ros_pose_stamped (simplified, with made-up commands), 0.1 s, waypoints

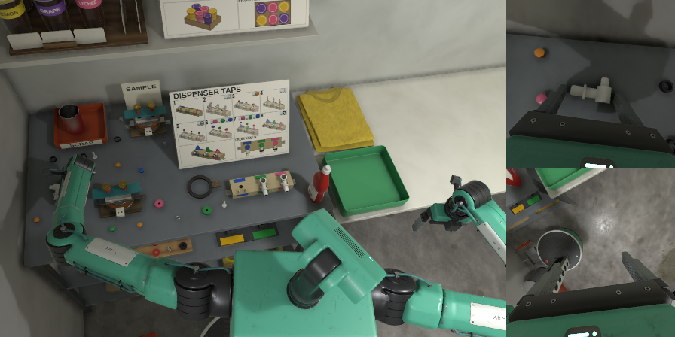R 308 -463 341, 0 0 -100, 0 -100 0, 110. L 540 805 19, -6 58 -81, 99 11 0, 87. Base. Camera -196 209 1453, 52 -8 -85, 0 -100 10
right_pose: {position: {x: 0.3076, y: -0.4628, z: 0.3407}, orientation: {x: 1.000, y: 0.000, z: -0.001, w: 0.000}}
right_gripper: {position: 0.1100}
left_pose: {position: {x: 0.5402, y: 0.8054, z: 0.0187}, orientation: {x: -0.635, y: -0.710, z: -0.205, w: 0.226}}
left_gripper: {position: 0.0868}
base: {forward: 0.0000, left: 0.0000, turn_left: 0.000}

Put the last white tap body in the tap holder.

right_pose: {position: {x: 0.3073, y: -0.4630, z: 0.3406}, orientation: {x: 1.000, y: 0.000, z: 0.000, w: 0.000}}
left_pose: {position: {x: 0.5402, y: 0.8062, z: 0.0198}, orientation: {x: -0.635, y: -0.710, z: -0.205, w: 0.226}}
left_gripper: {position: 0.0618}
base: {forward: 0.0000, left: 0.0000, turn_left: -0.001}
